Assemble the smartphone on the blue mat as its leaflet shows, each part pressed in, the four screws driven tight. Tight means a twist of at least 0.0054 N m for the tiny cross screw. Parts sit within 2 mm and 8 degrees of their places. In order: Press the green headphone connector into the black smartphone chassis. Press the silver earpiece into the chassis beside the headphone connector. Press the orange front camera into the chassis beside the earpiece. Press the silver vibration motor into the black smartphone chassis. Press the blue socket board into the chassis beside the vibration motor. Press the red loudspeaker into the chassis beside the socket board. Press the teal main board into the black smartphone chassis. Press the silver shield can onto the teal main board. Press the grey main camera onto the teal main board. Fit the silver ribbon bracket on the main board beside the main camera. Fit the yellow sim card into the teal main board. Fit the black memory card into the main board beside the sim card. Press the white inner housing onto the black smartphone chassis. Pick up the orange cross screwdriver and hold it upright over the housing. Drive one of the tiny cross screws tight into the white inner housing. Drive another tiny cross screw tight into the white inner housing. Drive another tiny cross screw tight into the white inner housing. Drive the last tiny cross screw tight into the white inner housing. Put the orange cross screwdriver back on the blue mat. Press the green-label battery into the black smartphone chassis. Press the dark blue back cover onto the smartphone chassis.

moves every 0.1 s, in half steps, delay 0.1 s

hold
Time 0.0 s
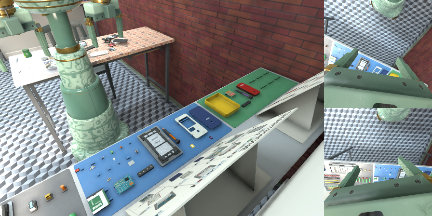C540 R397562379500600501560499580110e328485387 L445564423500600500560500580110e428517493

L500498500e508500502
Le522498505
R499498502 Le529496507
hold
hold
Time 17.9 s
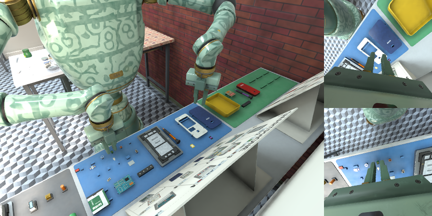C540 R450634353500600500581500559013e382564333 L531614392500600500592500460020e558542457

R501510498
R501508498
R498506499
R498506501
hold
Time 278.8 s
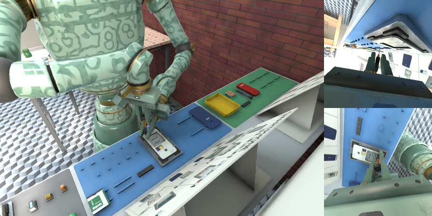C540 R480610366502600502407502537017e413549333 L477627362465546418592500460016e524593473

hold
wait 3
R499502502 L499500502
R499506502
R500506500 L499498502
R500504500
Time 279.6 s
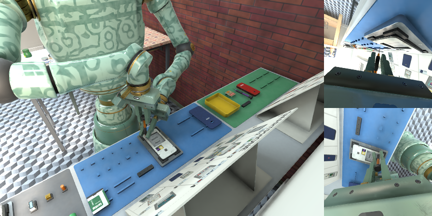C540 R480611366503600502407502537017e413550333 L477627362465546418592500460016e524593473

R500504500
hold
R500502500 L498500501
R500504500 L495500503
L495500503
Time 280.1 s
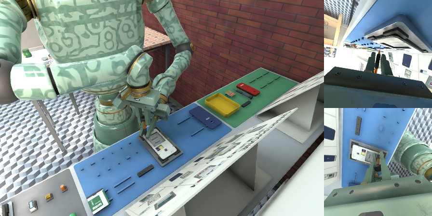C540 R480612365503600502407502537017e413551333 L477627362465546418592500460016e524593473

hold
L498500501
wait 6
L496498499
L497498497
L495498494499500502500
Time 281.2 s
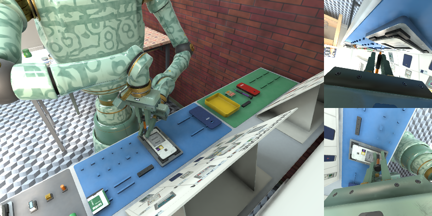C540 R480612366503600502407502537017e413551333 L476627362465546418592500460017e523593473

L494500494
L495500494
hold
L499498498
L501498496
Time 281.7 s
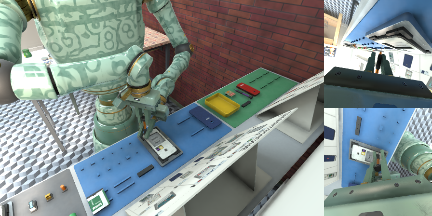C540 R480612365503600502407502537017e413551333 L476627361465545418592500460016e523594472

R500500500 L503500497
R500498500 L504500499
R499494502 L505500506
R499488502 L505500510
R499490502 L503500509
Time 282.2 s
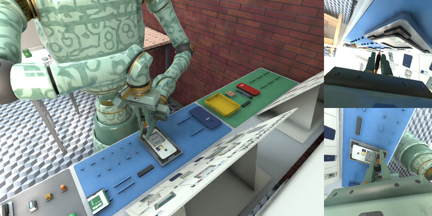C540 R480611366503600502407502537017e413550333 L476627361464545418592500460016e524593472

R501494502
hold
hold
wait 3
R511480497 L507488519500500500518
R524462491502500499500 L516478536
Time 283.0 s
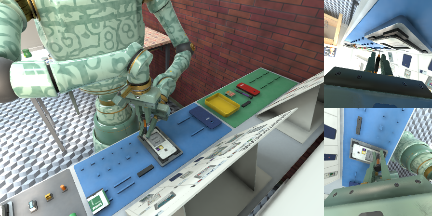C540 R480610366503600502407502537017e413549333 L477627362464545418592500460016e524593473

R535448488 L528466546498502499500
R540444487 L529460540496506501500
R538446486 L521462521489516507500
R530458490 L510472501486524512500
R519474493 L510474488483526514500
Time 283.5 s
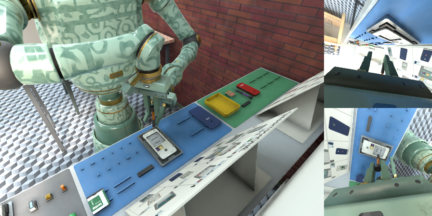C540 R489597363503600503407502537017e420541333 L483619371459542419589501455034e535584481

R509486497501500498500 L511474485483524514500
R503492497 L520474483484522512500e568384402
L525474480484524512500
R500498500 L522470482483528514500
L520470483483528514500
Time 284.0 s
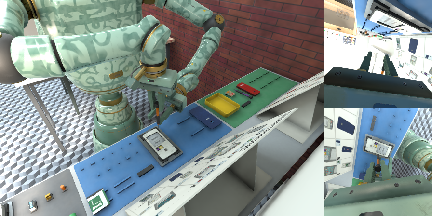C540 R492593361504600504407502537017e421539334 L487612367438523425578503437034e553558460

L514474488484526510500
L512478489487522509500
L509484492491516508500
L506488494494510506500
L503492497495506503500
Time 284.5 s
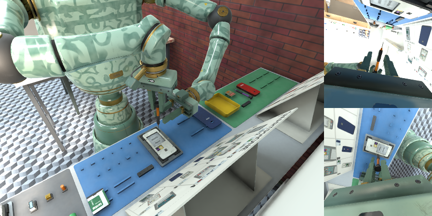C540 R492593361504600504407502537017e422539334 L492606364422508438562501422034e552550447

L502496499
L500498500498502501500
L500498500
hold
hold
